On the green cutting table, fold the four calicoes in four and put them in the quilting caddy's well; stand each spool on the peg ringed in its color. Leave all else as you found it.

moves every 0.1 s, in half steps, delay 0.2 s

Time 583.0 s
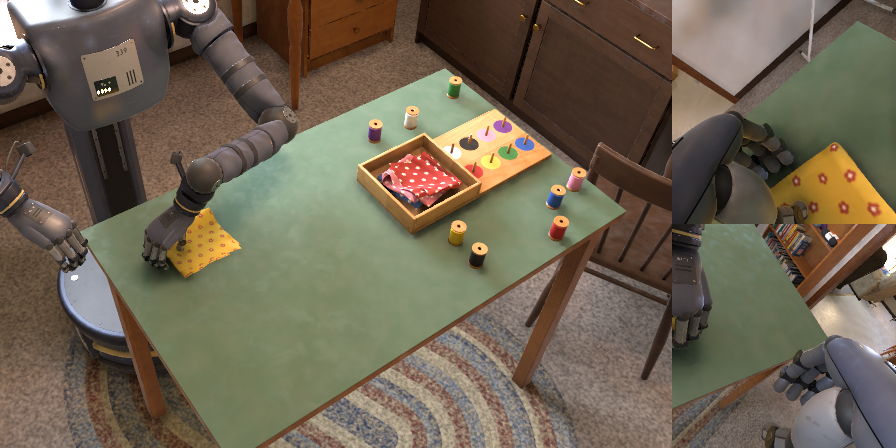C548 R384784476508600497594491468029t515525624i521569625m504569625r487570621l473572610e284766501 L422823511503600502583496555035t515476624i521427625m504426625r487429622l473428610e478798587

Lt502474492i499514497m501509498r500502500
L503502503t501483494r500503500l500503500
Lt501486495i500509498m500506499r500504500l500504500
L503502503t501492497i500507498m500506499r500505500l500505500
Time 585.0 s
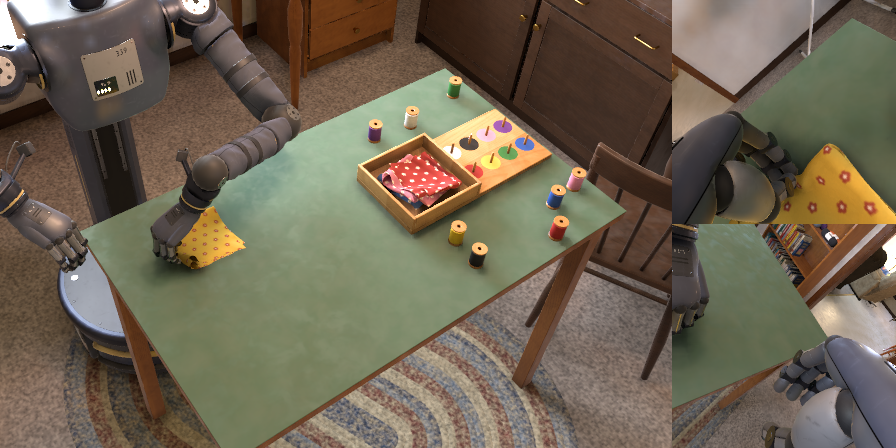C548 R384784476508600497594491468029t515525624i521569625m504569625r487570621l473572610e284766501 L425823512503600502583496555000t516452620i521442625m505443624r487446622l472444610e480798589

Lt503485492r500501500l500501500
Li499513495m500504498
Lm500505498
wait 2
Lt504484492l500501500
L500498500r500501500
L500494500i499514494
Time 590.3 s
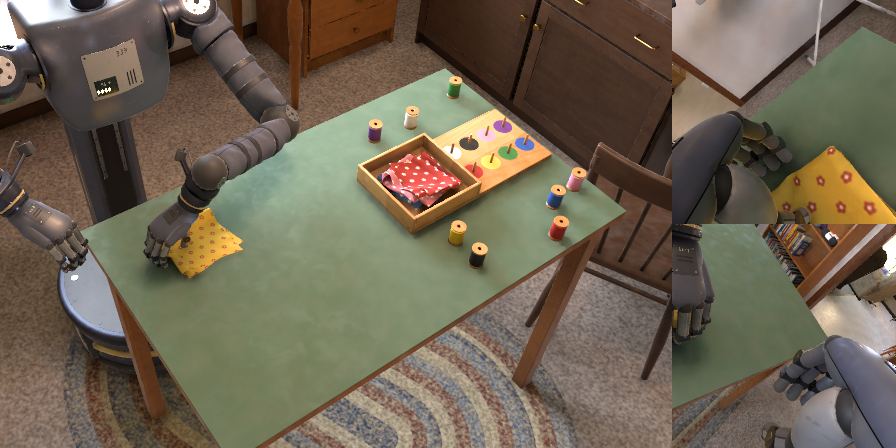C548 R384784476508600497594491468029t515525624i521569625m504569625r487570621l473572610e284766501 L423821511500600500583500556046t515484625i521423625m504423625r488422622l473420609e479798588

L500508500t500498500r500502500l500503500
L502506501t500493499i500502500m500501500r500506500l500506500
L501504503t500496500i500503500m500503500r500503500l500504500
R500502500 L503504503t500494499m500502500r500504500l500503500
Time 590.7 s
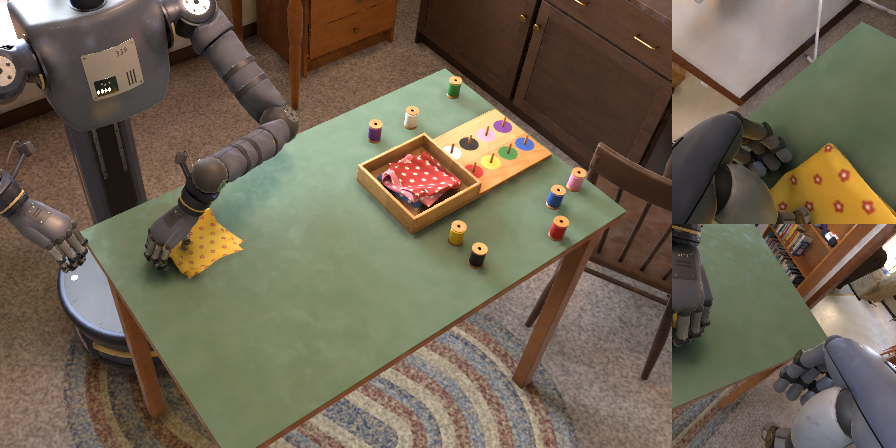C548 R384784476508600497594491468029t515525624i521569625m504569625r487570621l473572610e284766501 L423823510500600500583500556045t515483624i521423625m504423625r488423622l473422609e479799589

Lt501486498i500507499m500504499r500503500l500503500
L502504501t500499500i500501500m500501500r500504500
L502504501t501493499i500505500m500503500r500503500l500503500
L503502503t501484496i500510498m500507499r500504500l500504500
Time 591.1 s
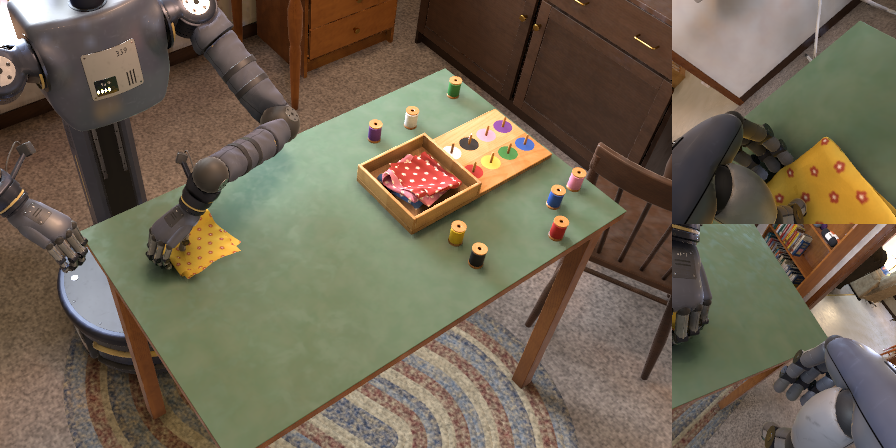C548 R384784476508600497594491468029t515525624i521569625m504569625r487570621l473572610e284766501 L424823511500600500583500556030t515473623i521429625m504426625r488429622l473427609e479799589

Lt503474491i500516496m500510498
L504502501t502477491i500514496m500509497r500504500l500504500
Lt501486495i500510498m500507499r500505500l500505500
L502502501t501493498i499507499
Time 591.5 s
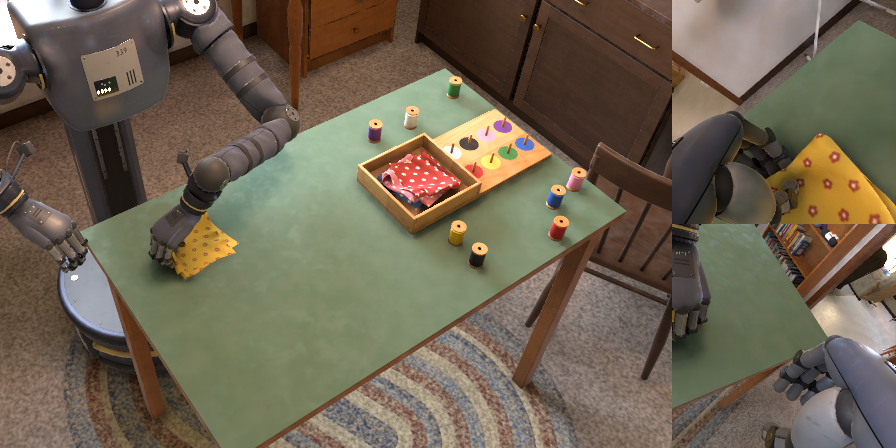C548 R384784476508600497594491468029t515525624i521569625m504569625r487570621l473572610e284766501 L424823511500600500583500556008t516459620i521438623m504433624r488433622l473431609e480799590

L501502503t501492497i499509498m500504500r500504500l500504500
L503502503t501492497i499510497m500504499r500505500l500504500
L503502503t501493497l500504500
Lt501493498m500503500r500503500l500503500
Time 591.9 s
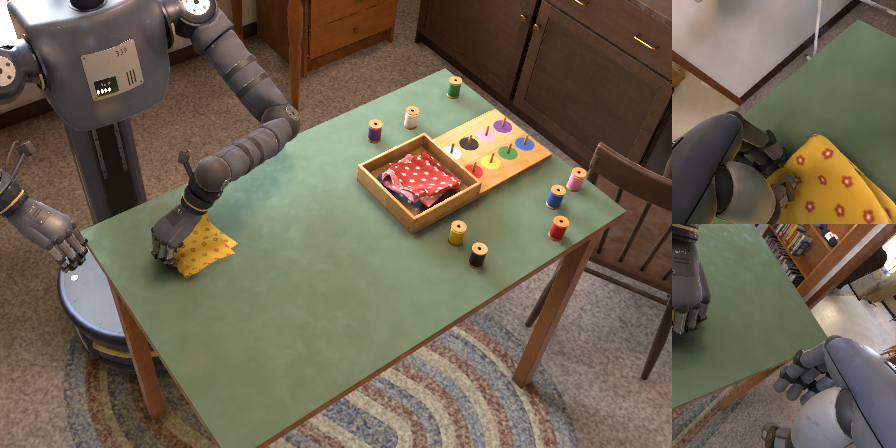C548 R384784476508600497594491468029t515525624i521569625m504569625r487570621l473572610e284766501 L425823511500600500583500556000t517453619i521440624m504440623r488438622l472436609e480799590

L504502501t501490496i500512496m500504499r500502500l500502500
L504502501t502487494i500513496m501505499l500502500
L503502503t502486493i500514495r500502500
L503502503i499515495m500505498
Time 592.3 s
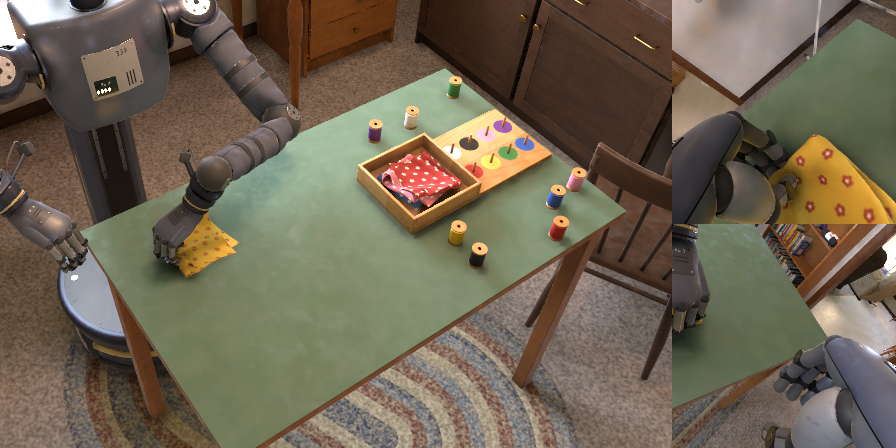C548 R384784476508600497594491468029t515525624i521569625m504569625r487570621l473572610e284766501 L426823512500600500583500556000t517453619i521440624m504441623r488442622l472440609e480799591

Lt501485493m500505498l500501500
L502502501m500506498r500501500l500502500
L502502501t502484492i499516494r500502500
Lm500506498
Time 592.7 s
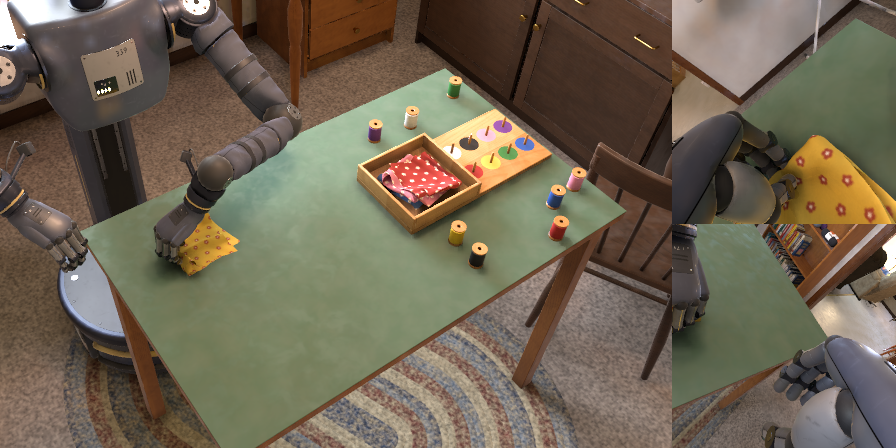C548 R384784476508600497594491468029t515525624i521569625m504569625r487570621l473572610e284766501 L426823512500600500583500556000t517453620i521440625m504442624r488444622l472442609e481799591

L502502501t502483492l500501500
hold
Li498517494m501506498r500501500l500501500
Lm501507497
Lt502482491i499518493r500501500l500501500
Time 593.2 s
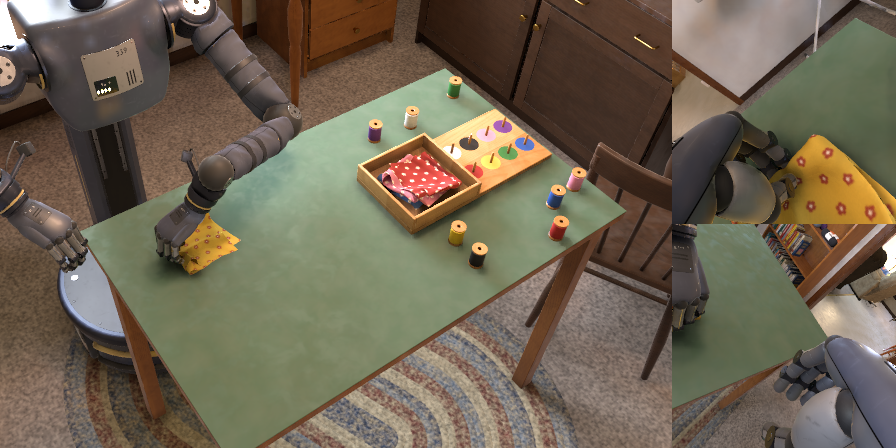C548 R384784476508600497594491468029t515525624i521569625m504569625r487570621l473572610e284766501 L426823512500600500583500556000t517453620i522440625m504443624r488446622l472444609e481799591

Lm500507497r500501500l500501500
Li499518493
Lr500501500
Ll500501500
Li499519493
hold
L500498500t502481491m501507497
L501494503m501508497
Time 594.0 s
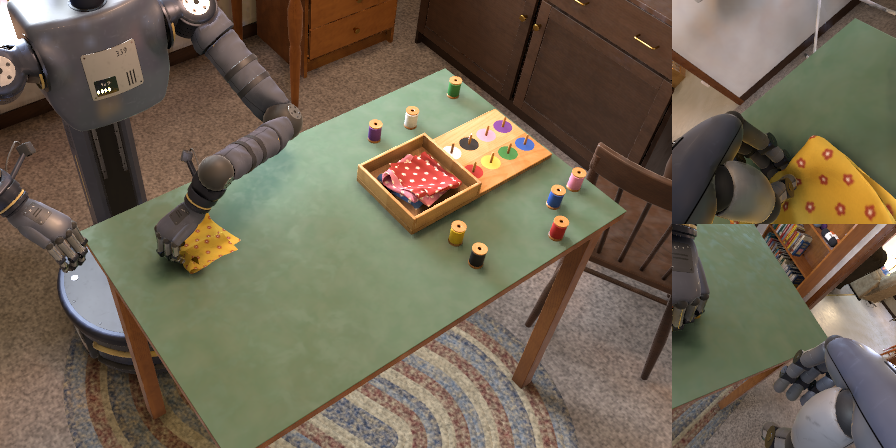C548 R384784476508600497594491468029t515525624i521569625m504569625r487570621l473572610e284766501 L426823512500600500583500556000t516453620i520440626m504443625r488448622l472446609e481799591

L501486503r500501500
L503482503t502480490l501501500
L505476504i499520492
L507474504m500509496r500501500
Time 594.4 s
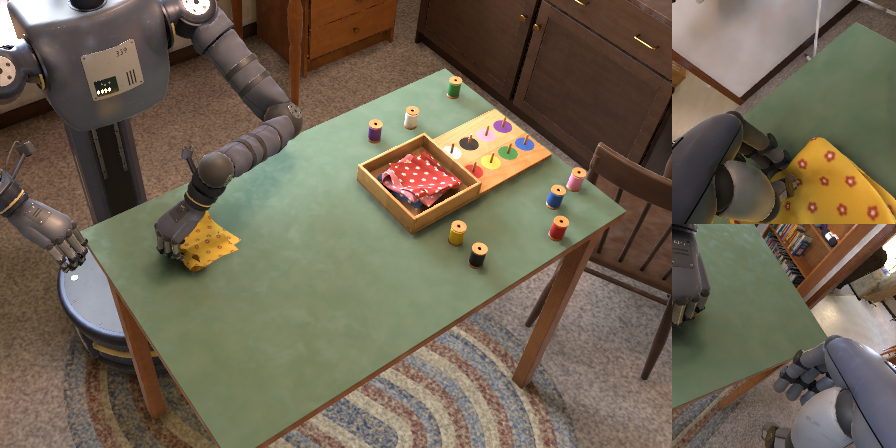C548 R384784476508600497594491468029t515525624i521569625m504569625r487570621l473572610e284766501 L427821513500600500583500556000t516453621i521440626m504443625r488448622l472446609e481798591

L508470507
L510470508
L507480504
hold
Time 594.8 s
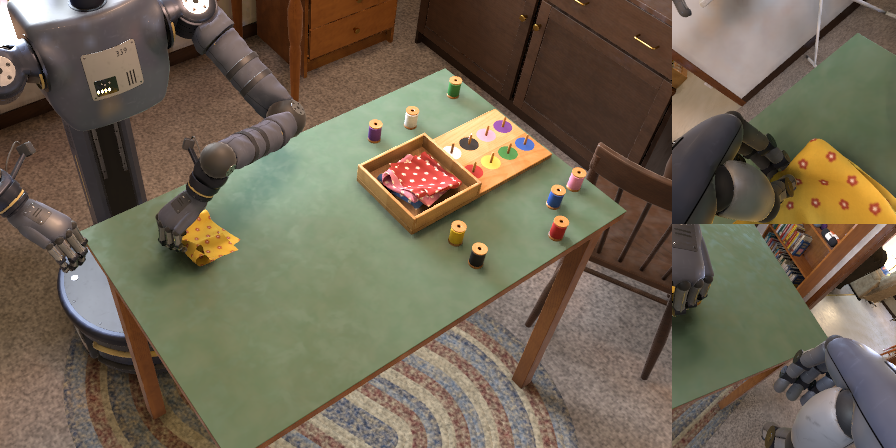C548 R384784476508600497594491468029t515525624i521569625m504569625r487570621l473572610e284766501 L428815514500600500583500556000t515452621i519440626m504444625r488449622l473447609e483796591

hold
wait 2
L503496503500498500500
L505488504500494500500
L509476505501494498500
